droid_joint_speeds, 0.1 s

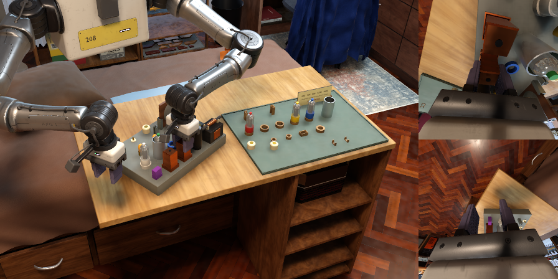R joints 75 40 -75 90 78 -95 108, 579 -236 978, 0 0 -100, -87 -49 0, 42. L joints 70 24 -89 101 72 -87 4, 474 54 881, -1 2 -100, -95 -30 1, 31. Torso joints 345. Base. Camera 1488 -525 1829, -65 43 -62, 55 84 1

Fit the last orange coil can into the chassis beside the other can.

[0.00, 0.00, 0.00, 0.00, 0.00, 0.00, 0.00, 0.55, 0.00, 0.00, 0.00, 0.00, 0.00, 0.00, 0.00, 0.55, 0.000, 0.000, 0.000, 0.00]
